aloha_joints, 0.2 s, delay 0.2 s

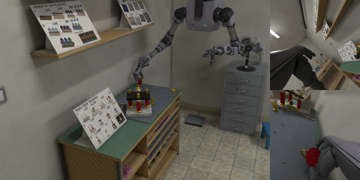R joints -9 32 73 51 -33 -13, 379 -489 76, -1 14 -99, 100 -9 -2, 32, tips 14 14 113, 24 78 113, 5 44 68, -11 40 60, -27 37 55. L joints -30 12 136 0 -20 0, 420 286 427, 76 4 -65, -65 20 -73, 96, tips 15 12 123, 26 -105 124, 5 -106 125, -16 -106 122, -40 -102 103. Torso joints 681. Base. Camera 2152 1162 975, -66 -64 -38, -68 73 -4
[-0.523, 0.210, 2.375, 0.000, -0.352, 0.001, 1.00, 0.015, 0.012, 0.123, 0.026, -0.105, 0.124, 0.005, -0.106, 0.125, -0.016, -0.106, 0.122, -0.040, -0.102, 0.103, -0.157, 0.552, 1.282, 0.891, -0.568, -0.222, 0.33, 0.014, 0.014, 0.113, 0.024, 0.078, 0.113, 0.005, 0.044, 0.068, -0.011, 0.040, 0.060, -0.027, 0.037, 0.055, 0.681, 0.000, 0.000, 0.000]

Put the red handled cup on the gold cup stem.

[-0.523, 0.209, 2.375, -0.001, -0.353, 0.002, 1.00, 0.015, 0.012, 0.123, 0.026, -0.105, 0.124, 0.005, -0.106, 0.125, -0.016, -0.106, 0.122, -0.040, -0.102, 0.103, -0.167, 0.559, 1.298, 0.888, -0.571, -0.207, 0.18, 0.017, 0.028, 0.111, 0.023, 0.064, 0.110, 0.005, 0.044, 0.064, -0.012, 0.042, 0.056, -0.027, 0.038, 0.052, 0.681, 0.000, 0.000, 0.000]
